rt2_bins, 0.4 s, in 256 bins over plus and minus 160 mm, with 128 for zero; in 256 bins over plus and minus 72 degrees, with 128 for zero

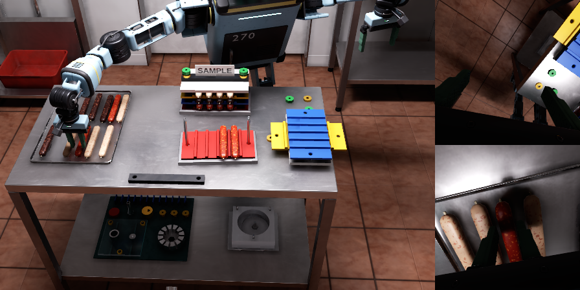R 422 -751 40, -1 0 -100, -27 -96 0, 29. L 452 342 292, 1 0 -100, 7 -100 0, 110. Base. Camera 1788 -500 1228, -71 14 -69, 22 98 -3

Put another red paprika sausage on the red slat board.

0 127 128 116 128 128 128 202 128 128 128 128 128 128 0 128 128 128
